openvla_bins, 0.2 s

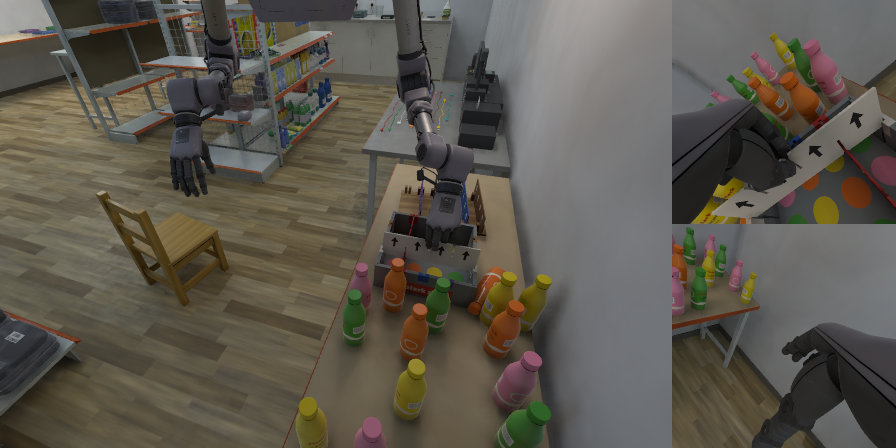R -343 -117 852, 13 80 58, 5 58 -81, 96, tips 15 -12 123, 26 105 124, 5 106 125, -16 106 122, -40 102 103. L 254 54 853, 3 82 58, 38 -54 75, 0, tips 15 -39 124, 21 -51 125, 5 -51 125, -12 -42 56, -28 -39 51. Base. Camera 1496, -2 -78 -62

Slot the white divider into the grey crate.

128 128 128 128 128 128 255 128 128 128 128 128 128 128 128 128 128 128 128 128 128 128 128 138 135 128 128 128 1 128 128 128 128 128 128 128 128 128 128 128 128 128 128 128 128 128 128
